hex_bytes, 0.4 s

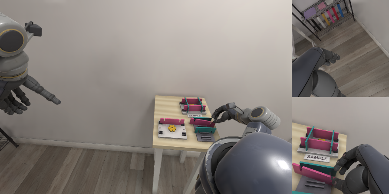R 364 535 494, -38 90 20, 28 -9 96, 13, tips 15 33 124, 24 61 125, 6 60 125, -10 40 66, -22 39 60. L -322 272 319, 22 96 19, 97 -20 -11, 96, tips 15 12 123, 21 -106 124, 4 -106 125, -13 -107 122, -28 -104 102. Base. Camera 608, 0 62 79, 100 0 0

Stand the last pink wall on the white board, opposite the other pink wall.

7EF7F782E8088157FEDE0800800800800800800800800800800800800800800800800800800800800800000800800800800800800800800800800800800800800800800800800
